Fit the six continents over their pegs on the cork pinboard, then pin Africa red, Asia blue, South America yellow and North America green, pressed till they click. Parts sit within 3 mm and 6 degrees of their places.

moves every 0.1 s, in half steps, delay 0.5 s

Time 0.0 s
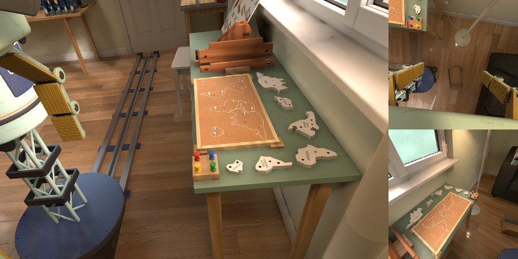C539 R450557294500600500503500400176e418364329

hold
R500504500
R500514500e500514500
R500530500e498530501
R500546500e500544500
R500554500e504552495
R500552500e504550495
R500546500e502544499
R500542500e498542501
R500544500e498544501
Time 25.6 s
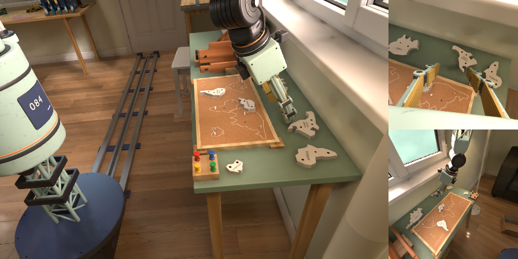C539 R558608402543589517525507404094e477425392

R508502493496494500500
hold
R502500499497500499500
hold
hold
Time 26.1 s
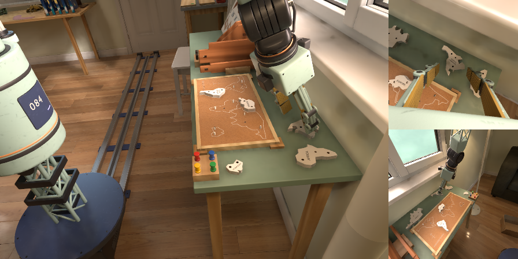C539 R566611392539590518539502408094e479431387

R505508502
R509518504
R513530507
R513530507
R512526505
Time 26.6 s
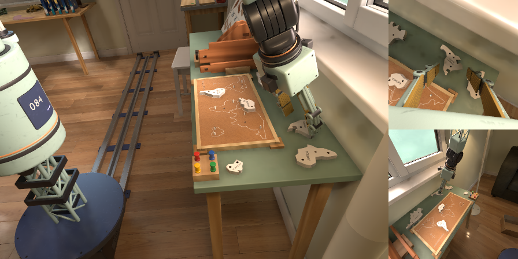C539 R566611391539591517541500409094e479431387

R511518503
R505510502
R503506501
R503502501
hold
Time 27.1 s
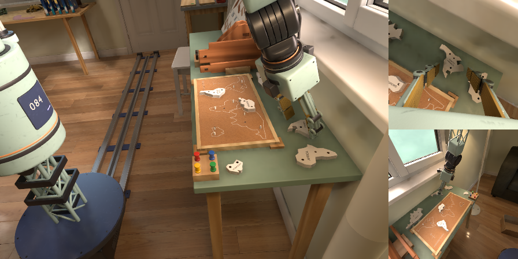C539 R569617393538591517541500409094e482437388

hold
R500500500500500500460
R500500500500500500460
R500500500500500500460
R500498500500500500460
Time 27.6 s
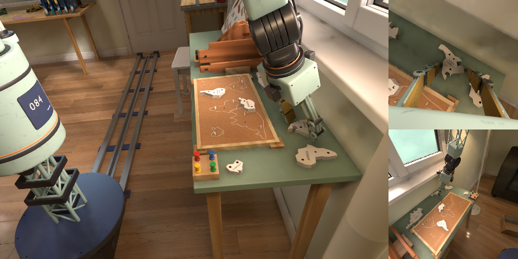C539 R570619393539591517541500409094e483439388

R500500500500500500460
R500500500500500500490
R500500500500500500490
R500500500500500500490
hold
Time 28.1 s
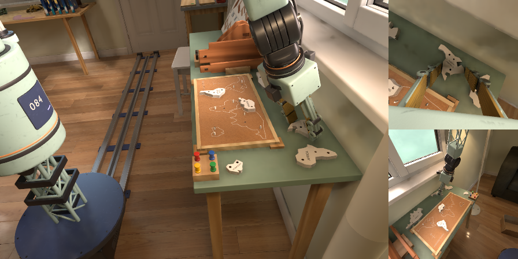C539 R570619393539591517541500409075e483439388

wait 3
R498490501
R496480505
R486462524500498500500
R471452548500496500500
R454452578500494500500
R436468599501492502500
R431488611502490504500
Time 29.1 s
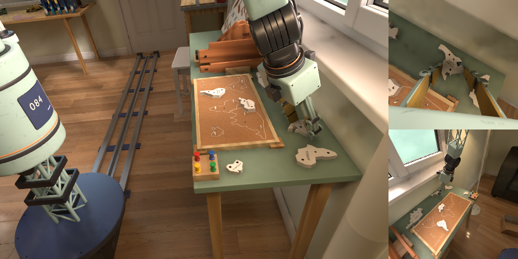C539 R570618393539591517541500409074e482437388

R428496615502490504500
R426504616502490504500
R428504615501490502500
R428504615501490502500
R428506615502488504500
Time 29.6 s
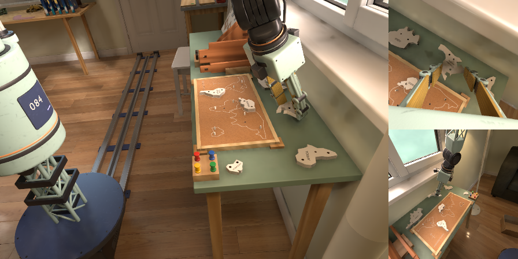C539 R560608410539590518544499410074e477424401

R432510608504488503500
R438514600504490503500
R450514580503492501500
R464512559501492502500
R479508532
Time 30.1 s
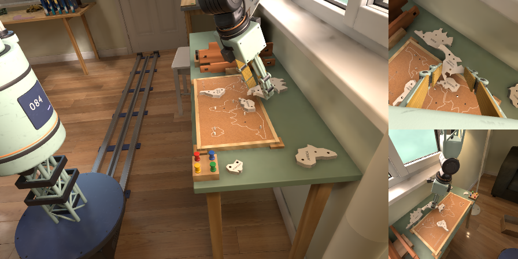C539 R541608439537591521551499414074e474419422

R490506515503496501500
hold
R500500500503498501500
R500500500
hold
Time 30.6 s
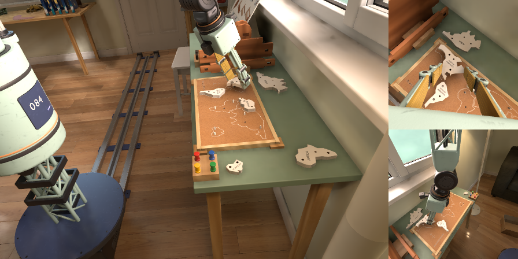C539 R528610460535591523557499418074e472419436

hold
R501504502
R501510502
R501514502
R500514500
